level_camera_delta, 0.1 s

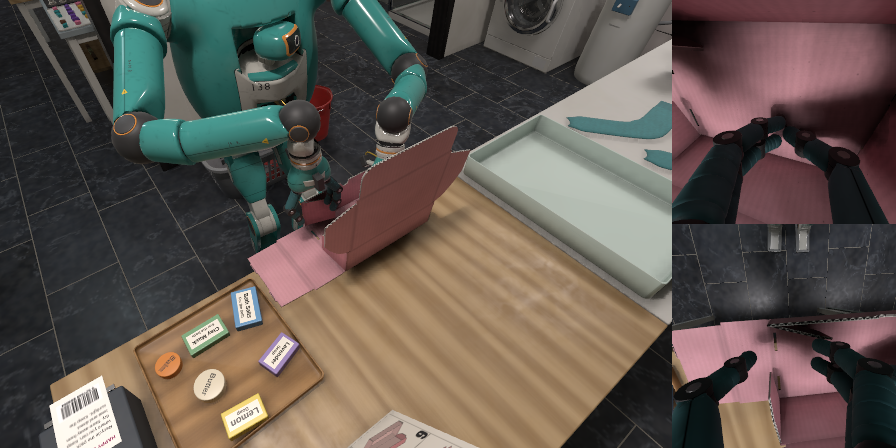R -57 606 571, 5 100 5, 82 -7 57, 60, tips 0 -39 146, 12 38 146, -12 38 147. L 95 659 600, -6 94 -35, 79 26 56, 0, tips 0 7 144, 12 -7 146, -12 -10 147. Base. Camera 1480, -1 75 66, 100 2 0

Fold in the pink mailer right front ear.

R464471492483501494499t500500500i500500501m500500500 L501513503502500499524t500520506i500485505m500500501 B500500500
